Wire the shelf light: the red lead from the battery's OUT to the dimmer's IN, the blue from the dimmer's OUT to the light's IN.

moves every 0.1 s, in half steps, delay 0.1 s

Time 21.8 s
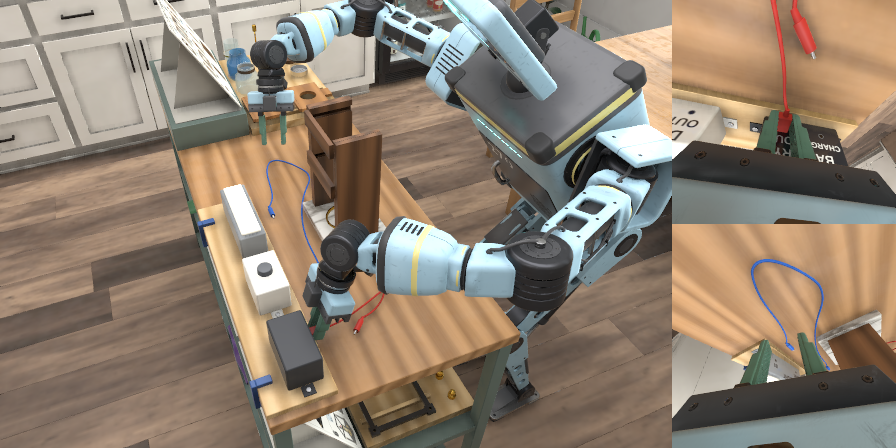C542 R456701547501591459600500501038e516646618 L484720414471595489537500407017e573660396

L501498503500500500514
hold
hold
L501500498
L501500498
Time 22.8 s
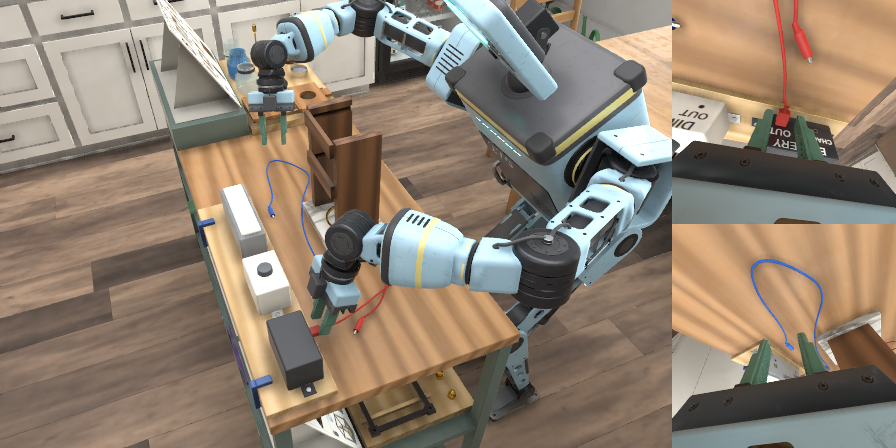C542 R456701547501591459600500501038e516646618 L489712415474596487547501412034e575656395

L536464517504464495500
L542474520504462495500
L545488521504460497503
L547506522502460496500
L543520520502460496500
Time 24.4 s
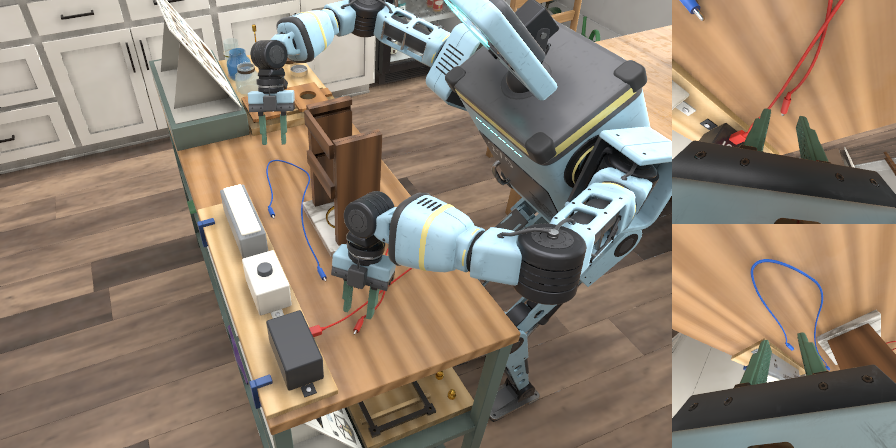C542 R456701547501591459600500501038e516646618 L507719423490597478592500461027e576655394

L512530493
L506528496
L495520502
L489510506
L489510506
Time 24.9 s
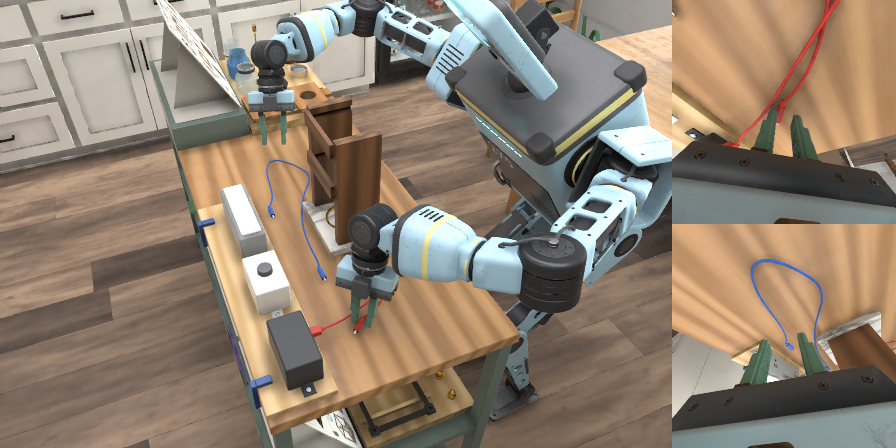C542 R456701547501591459600500501038e516646618 L506724423490597478592500461021e576658394

L495514502
L498516499
L500514500
hold
hold
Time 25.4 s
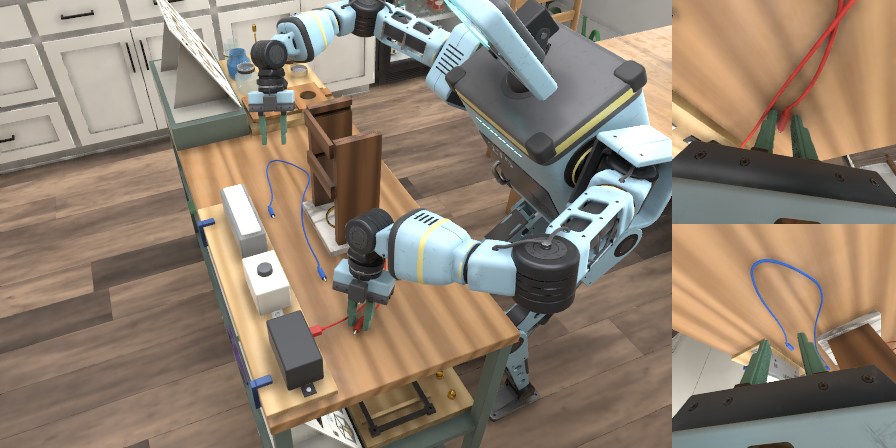C542 R456701547501591459600500501038e516646618 L506727423490597478592500461021e575660394

L500502500500500500479
hold
hold
hold
L503498499
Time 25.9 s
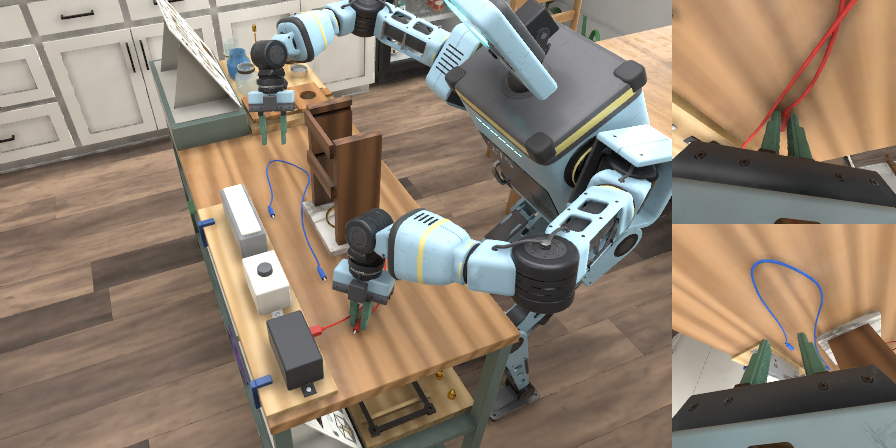C542 R456701547501591459600500501038e516646618 L506727423490597478592501461011e575660394

L503484499
L500468500
L497458501
L498460499
L500476500
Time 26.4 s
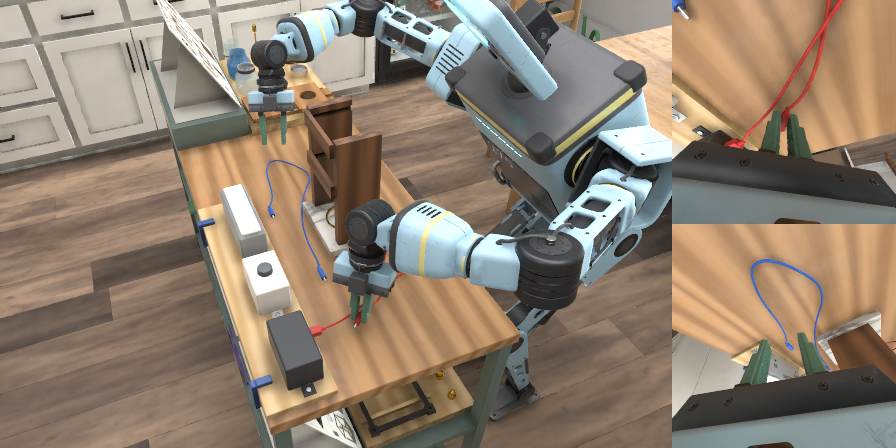C542 R456701547501591459600500501038e516646618 L506720423490597478592500461011e576656394

L500492500
hold
hold
L492486512506512501500
L483474527510526502500
L471472548514532504500
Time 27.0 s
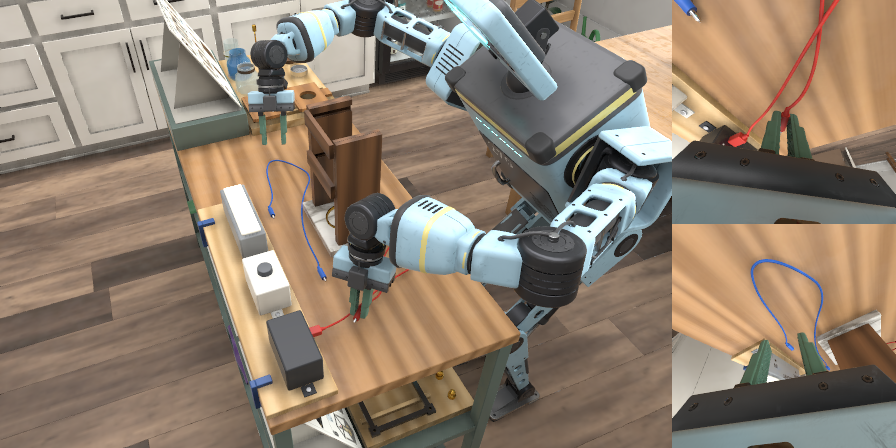C542 R456701547501591459600500501038e516646618 L505717425489598481590502456011e576655394

L460480567514536507500e476492522
L452490579514536507500e470500530
L452496579512536508500
L451502576511536510500
L447504575512538512500
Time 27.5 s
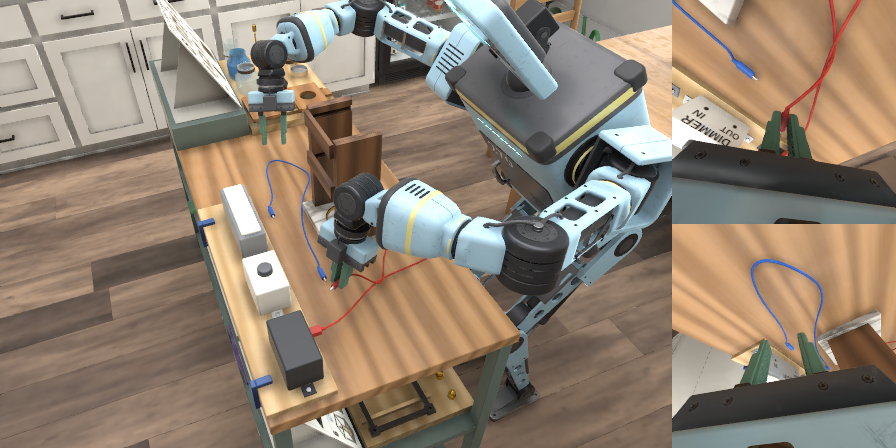C542 R456701547501591459600500501038e516646618 L493713443479598498570513430011e568657402

L445510571512536512500
L441514565509536513500
L441518545509534513500
L447522528509528513500
L460522510505516509500
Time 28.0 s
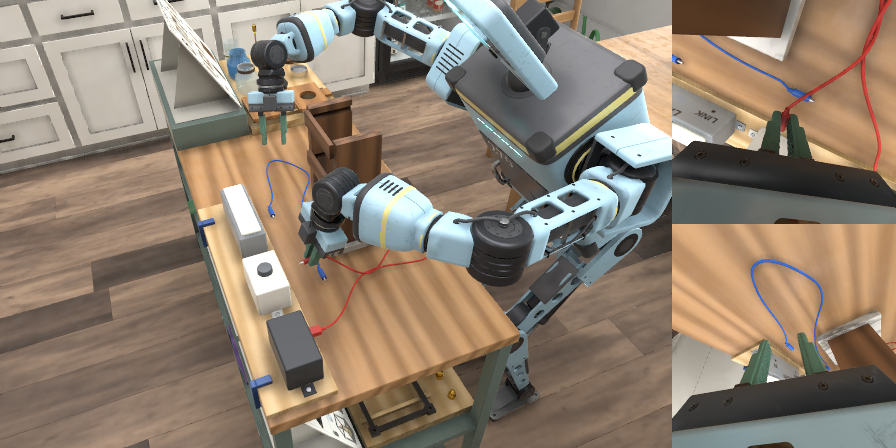C542 R456701547501591460600500501038e516646618 L478716459471594515541527413011e560664412

L474516499
L488508497
hold
hold
hold
hold
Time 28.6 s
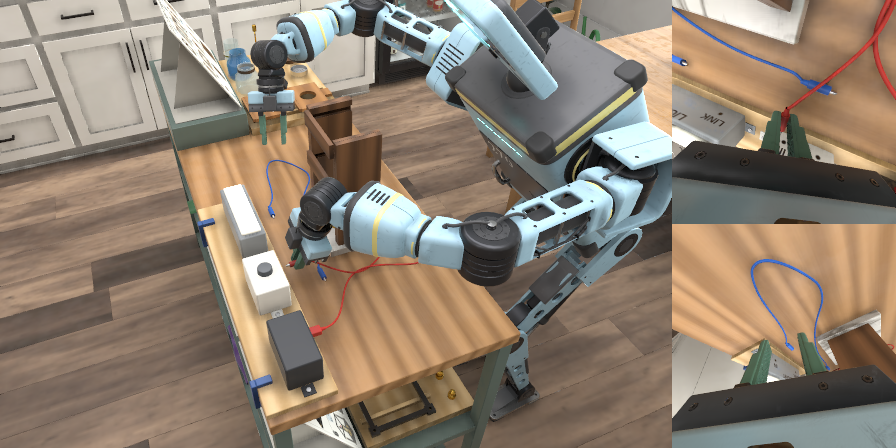C542 R456701547501591459600500501038e516646618 L473719460469593518537529412011e559666414

L495500487
L493500477
L491502481
L491502491
L490500498
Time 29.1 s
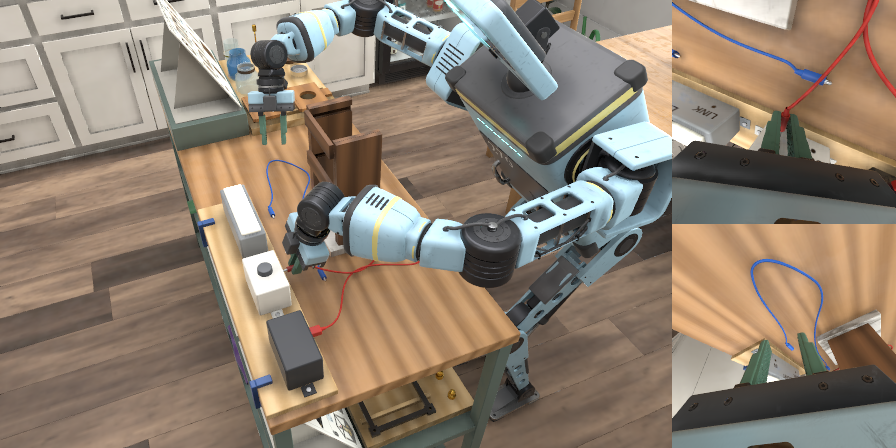C542 R456701547501591459600500501038e516646618 L471719456469593518537529412011e559666414

L488500497
L486500496499500502500
L485500495
L480500491498498504500
L476502489
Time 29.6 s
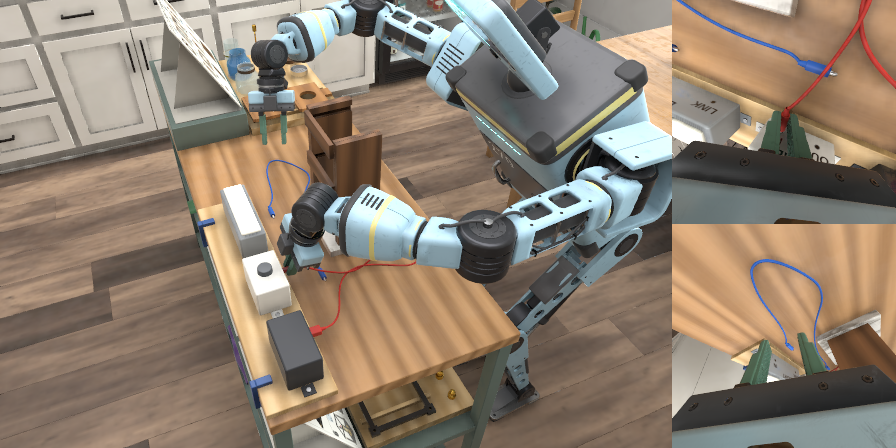C542 R456701547501591459600500501038e516646618 L469719455469593518537529412011e557667417

L478502490
hold
L487500494499498506500
hold
hold
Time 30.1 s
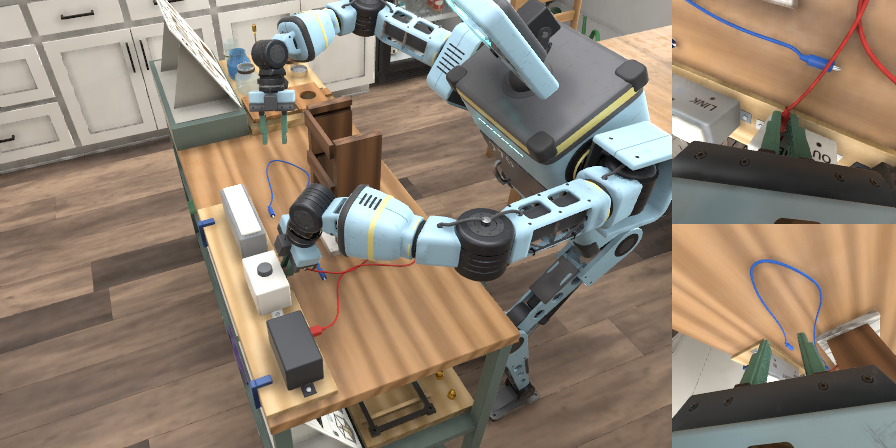C542 R456701547501591459600500501038e516646618 L468719455468593518536529412011e557667417

L495500497
L500500500
L502500501
hold
hold
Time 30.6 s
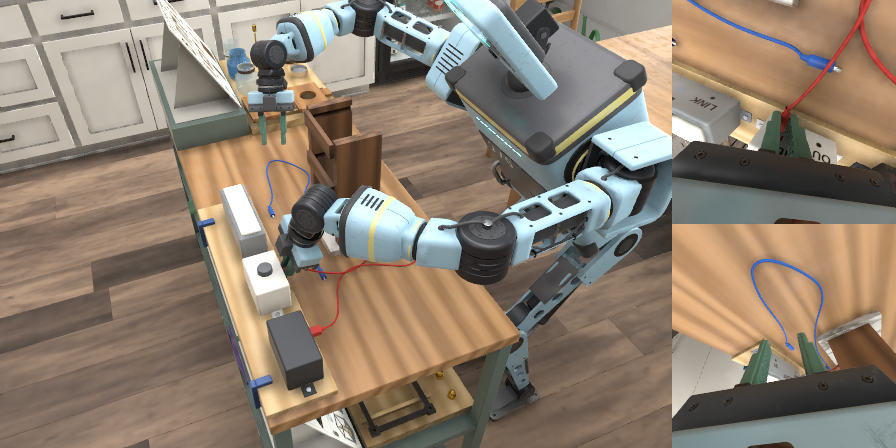C542 R456701547501591459600500501038e516646618 L468720455467593517536529412011e558667416

L502500501501500498514
hold
L500500500500500500500
hold
L500498500
L503492499
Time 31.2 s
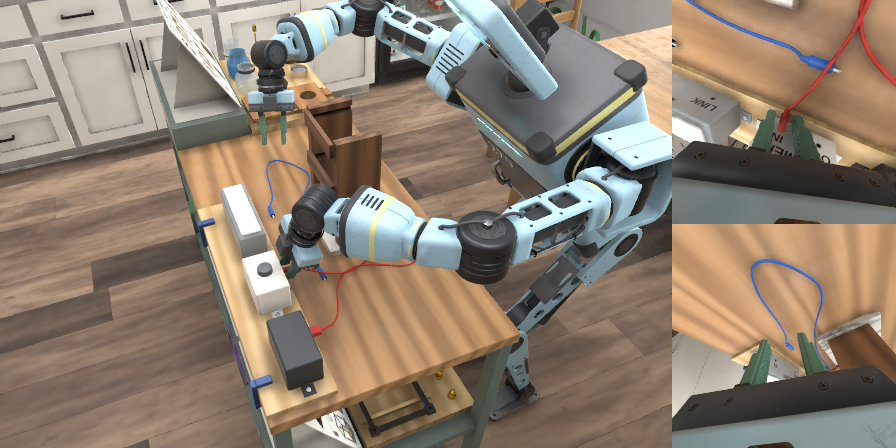C542 R456701547501591459600500501038e516646618 L468719455467593517537529412025e558667416

L506484496500498500500
L511476496503488495500
L512472497505478489500
L512470497504470486500
L511470496504466486500
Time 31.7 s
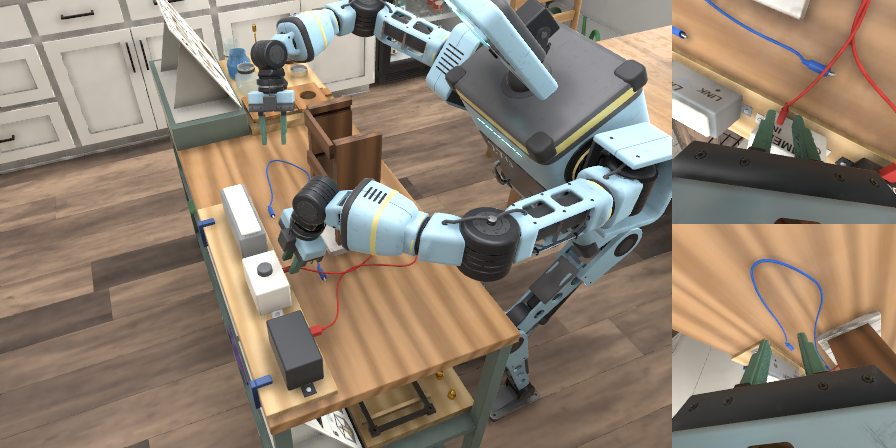C542 R456701547501591459600500501038e516646618 L471713454471594515551529419025e558663415

L510468498505464485500
L504468500505462485500
L492478507504464486500
L484490515502464486500
L493504519501462487500
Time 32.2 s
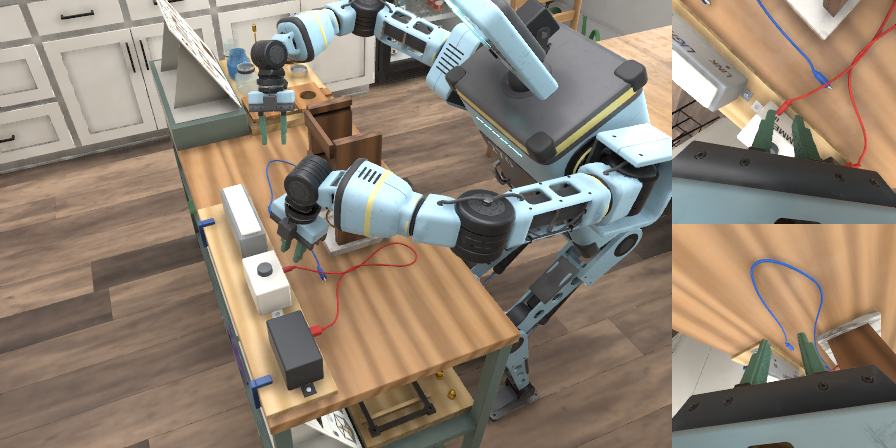C542 R456701547501591460600500501038e516646618 L470707455480597511579523442025e554658423

L509508519501462487500
L522508515501462487500
L530504512499464488500
L533506509499464488500e503488493
L533506509499462488500
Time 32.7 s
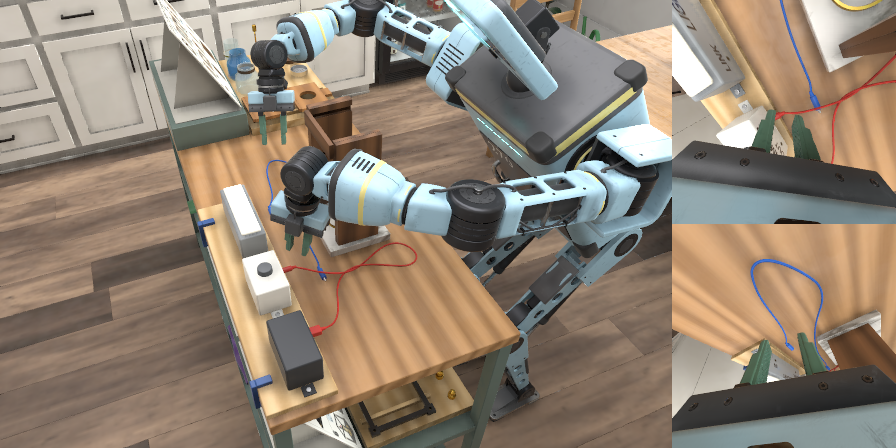C542 R456701547501591459600500501038e516646618 L477709460489599505597512477025e554657426

L532510506498462490500
L532516506498462490500
L526522506498462490500
L520526505496462489500
L513524501496466489500
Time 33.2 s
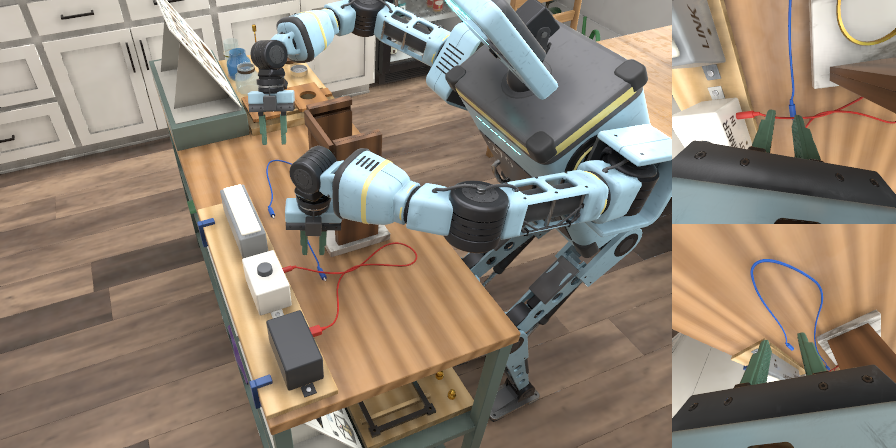C542 R456701547501591459600500501038e516646618 L484714461497600500599503512025e554657425

L506516501497470492500
L503508499497482496500
hold
hold
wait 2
L501516503
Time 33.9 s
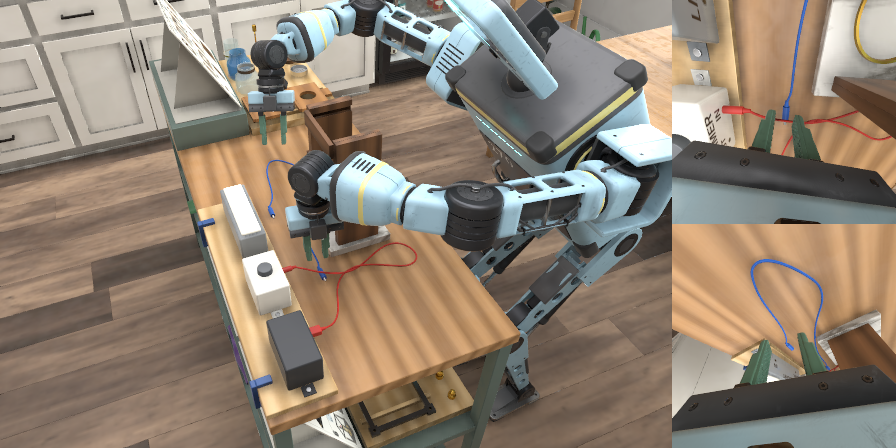C542 R456701547501591459600500501038e516646618 L484716461500600498597500523025e553658426

L505530504
L505540503
L504540502
L502534501
L501526498500502500500
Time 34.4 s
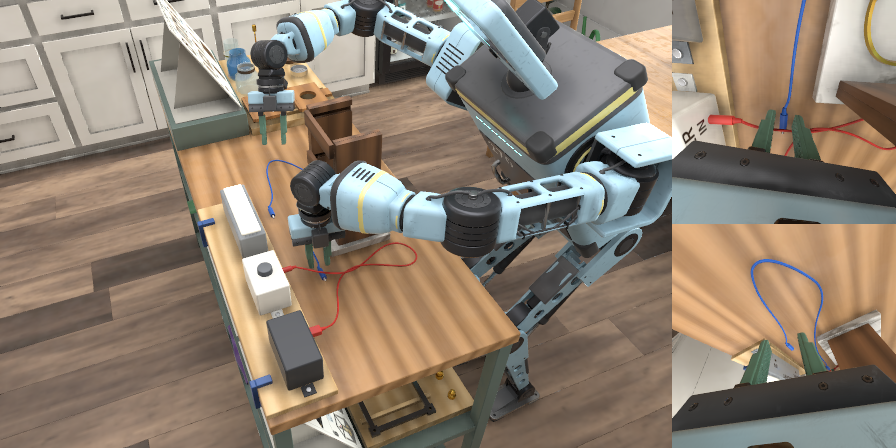C542 R456701547501591459600500501038e516646618 L485725462500600498597500522025e553663426

L503514488
L507506481
L508504484
L503508493
L501508498
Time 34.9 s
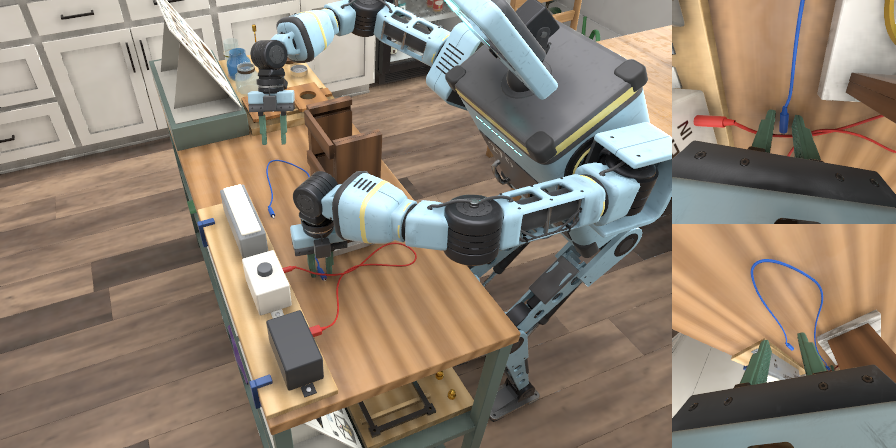C542 R456701547501591459600500501038e516646618 L487727459500600498598500522025e554664423

hold
L500502500500500500475
hold
hold
hold
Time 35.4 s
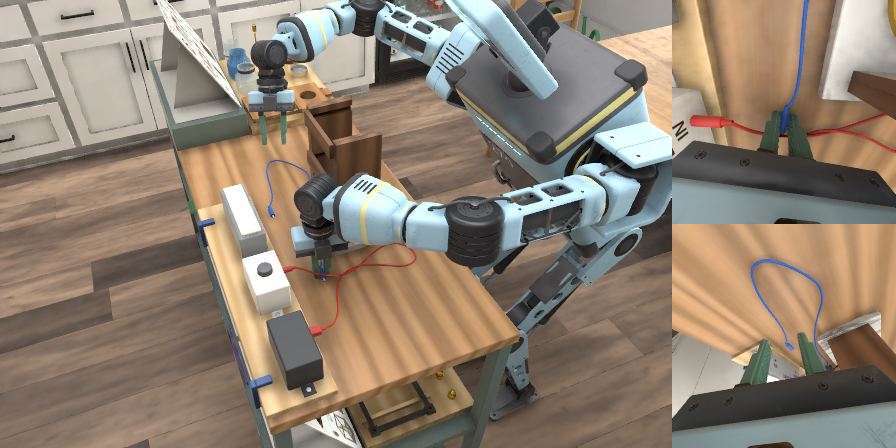C542 R456701547501591459600500501038e516646618 L486728459500600498598500521011e554664423

hold
L493498506
L484494515
L477492525
L477490527
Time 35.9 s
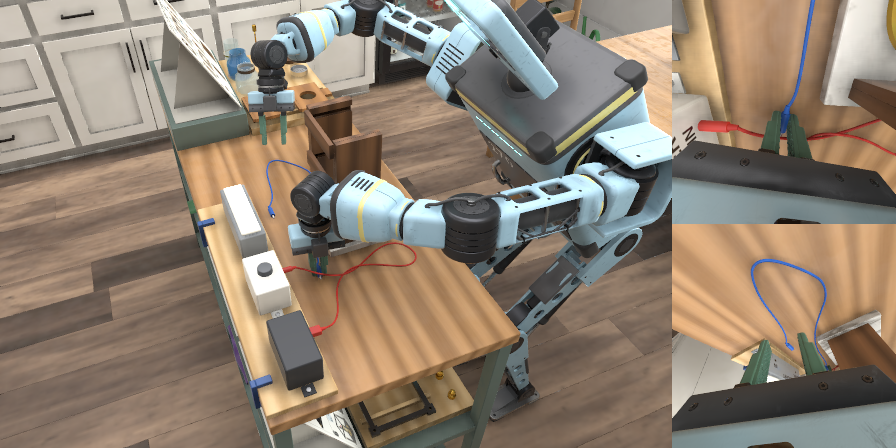C542 R456701547501591460600500501038e516646618 L484727461500600498598500522011e552664428

L483484518
L489478510
L496468505
L499464502
L501474498
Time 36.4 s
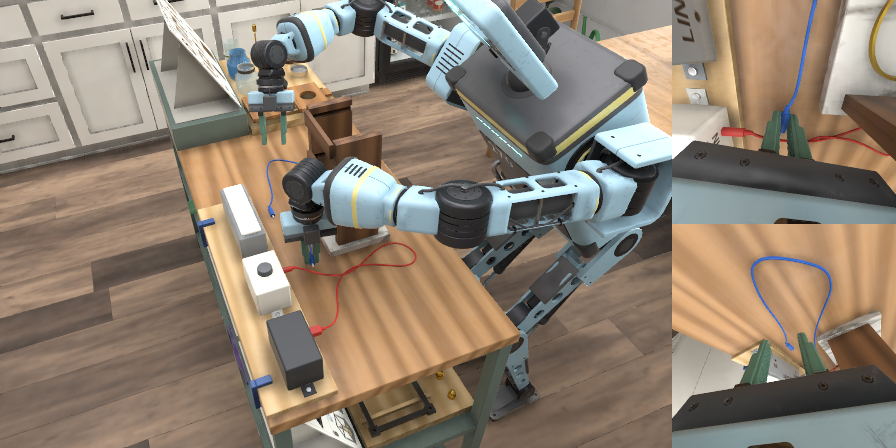C542 R456701547501591459600500501038e516646618 L481720464500600498598501522011e551661432

hold
hold
hold
L496496498504512500500
L495490497506526501500
L493486492507534503500
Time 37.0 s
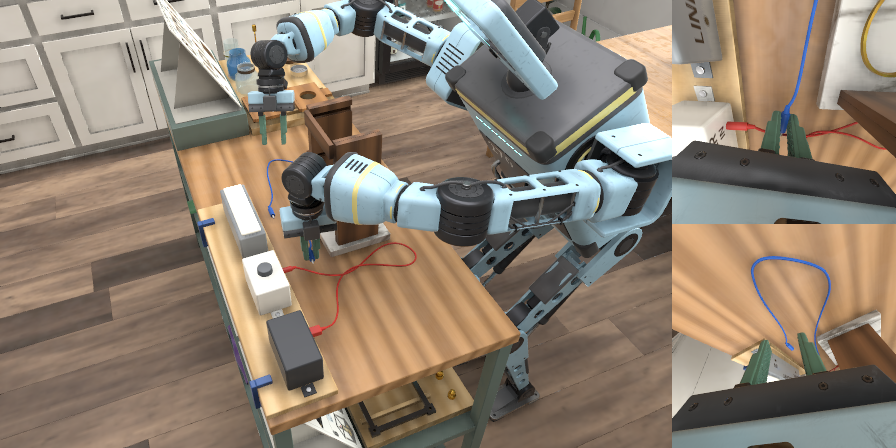C542 R456701547501591459600500501038e516646618 L481718464500600500599500515011e551661432

L491484491507538503500
L493482488507538503500
L493484486508538506500
L495486482508538506500
L498488481506538505500
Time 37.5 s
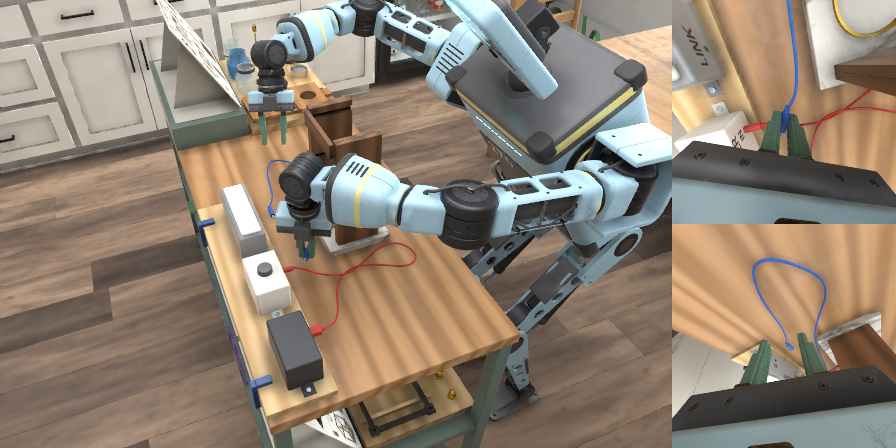C542 R456701547501591459600500501038e516646618 L479714460496600508597505477011e553660428

L500492480506538505500
L502494481507538508500
L506498478507538508500
L508500479506538507500
L508502482506538507500
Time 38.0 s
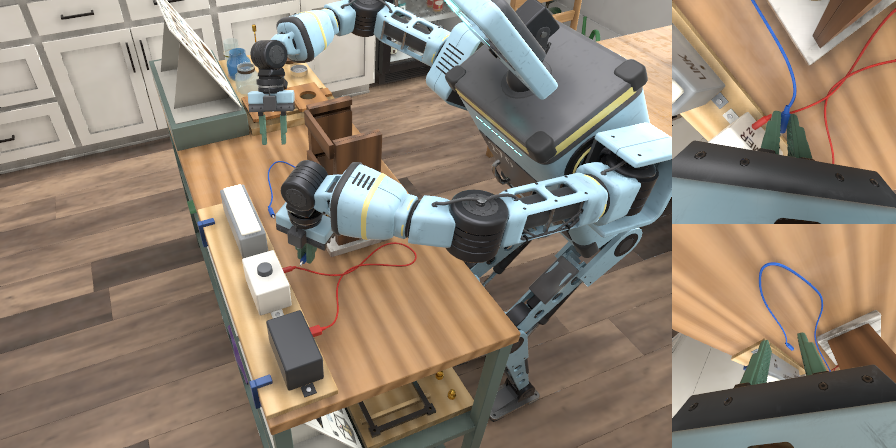C542 R456701547501591459600500501038e516646618 L479712455494599515584513448011e556661420

L507504481507538510500
L505508480507538510500
L503510479507538510500
L501512483506538511500
L498516486506538511500
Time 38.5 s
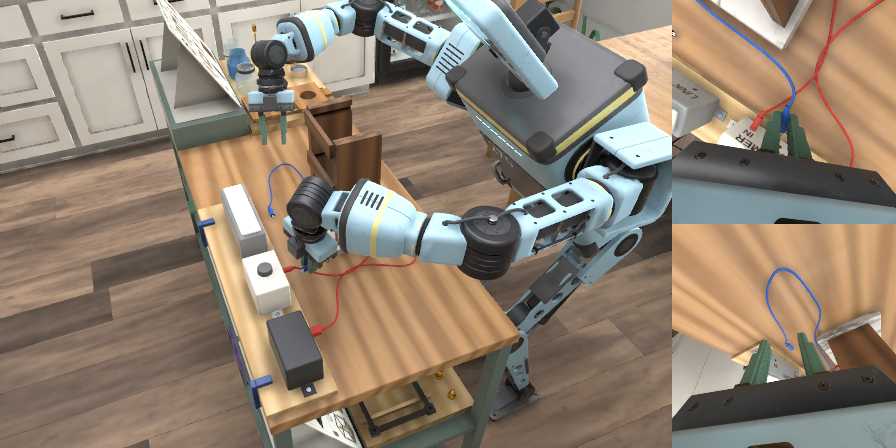C542 R456701547501591459600500501038e516646618 L481714450492597523559523423011e559665413

L495518487504534511500
L494518489502528510500
L494516493501518507500
L494514495
L495512497
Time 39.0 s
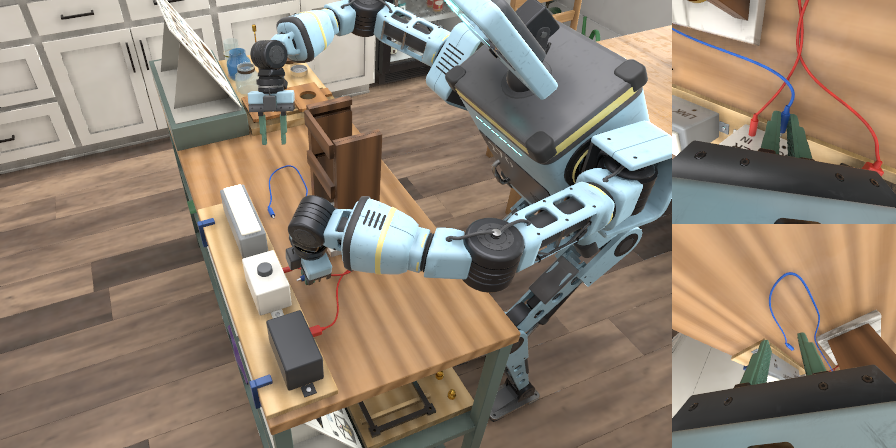C542 R456701547501591459600500501038e516646618 L479718447490596527536529412011e560669412

L496508498
L498504499
hold
hold
hold
hold
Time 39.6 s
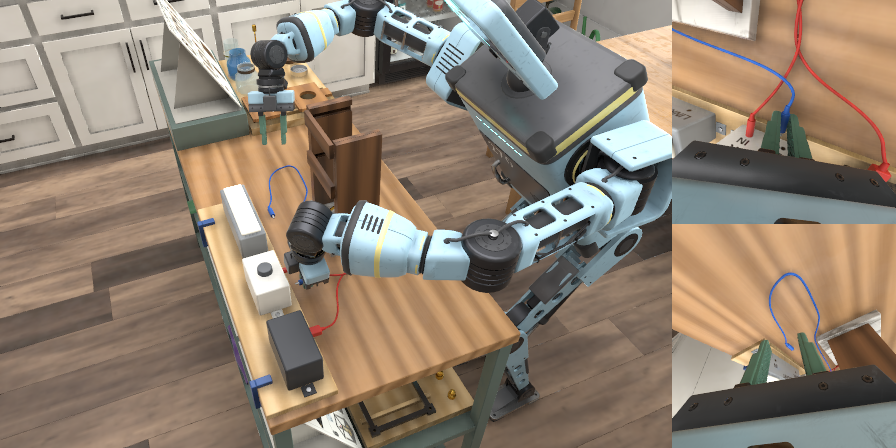C542 R456701547501591459600500501038e516646618 L479720447490596527536529412011e559669413

L496500494501500498500
L494500489502500496500
L492500485
L492500485501502498500
L492500489
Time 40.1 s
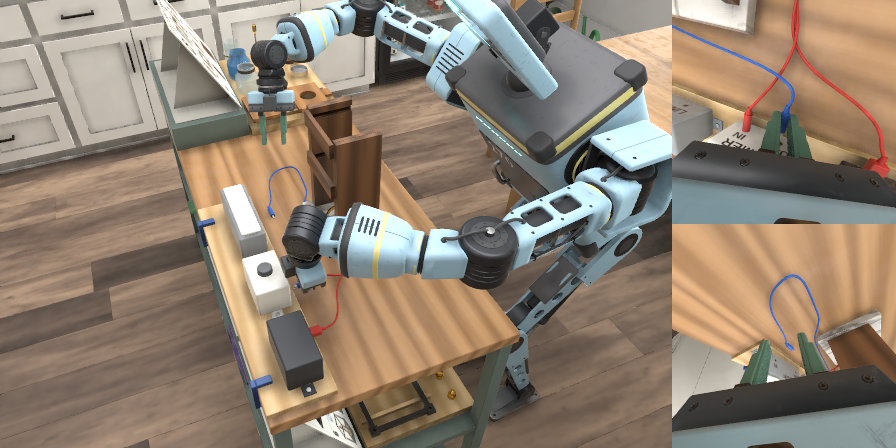C542 R456701547501591459600500501038e516646618 L477720444492595529536529412011e558669416

L492500494
L489500495
L488500497
L486500496499498502500
L484500492498498504500
